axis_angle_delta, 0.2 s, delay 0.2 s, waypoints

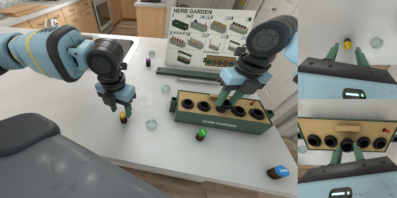R 537 -75 1028, 1 1 -100, 50 -87 -1, 34. L 380 244 980, 1 -1 -100, 2 -100 1, 52. Base. Head 26 47. Camera 172 35 1342, 61 30 -73, 43 -90 0

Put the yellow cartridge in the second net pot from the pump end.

right position: 0.0 0.0 -1.3; rotation: 0.92 0.38 0.10 0.5; gripper: 2.5
left position: 0.0 0.0 -0.7
base: 0.0 0.0 0.0
head: -0.1 -0.1
